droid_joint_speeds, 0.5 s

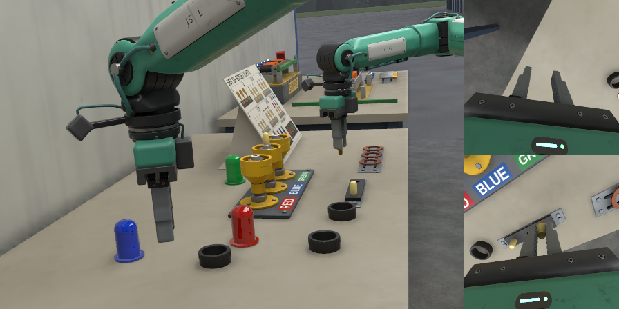R joints 95 74 -97 122 -90 87 -114, 465 -367 111, 0 0 -100, -32 -95 0, 14. L joints -43 134 29 94 121 -67 46, 603 405 182, 0 1 -100, 36 -93 -1, 34. Torso joints 591. Base. Camera 297 1076 442, 29 -93 -23, -96 -28 -8

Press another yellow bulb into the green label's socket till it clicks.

[0.17, -0.31, 0.05, -0.68, 0.16, 0.18, -0.37, 0.93, 0.01, 0.00, 0.00, 0.00, 0.00, 0.00, 0.00, 0.69, -0.001, 0.000, 0.000, 0.000]
